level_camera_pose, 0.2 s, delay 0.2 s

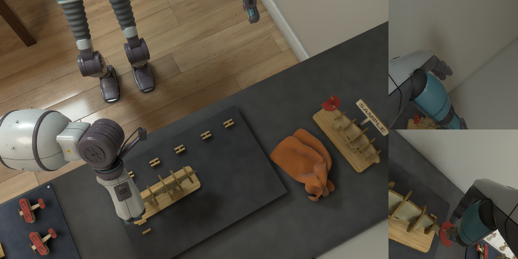R -173 1026 92, -18 98 -11, 43 -3 -90, 0, tips 21 43 153, 24 74 154, 9 55 89. L 166 629 462, 61 23 -76, -78 0 -63, 119, tips 21 14 152, 30 -130 154, 6 -130 154. Camera 1984, 0 96 29, 100 0 0
R457757273482598489543497410000t500500500i500500500m500500500 L542657366561523424422500437119t500500500i500500500m500500500

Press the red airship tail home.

R457755274482598489543497410003t500498501i500501501m500500503 L541657366561523424422500437119
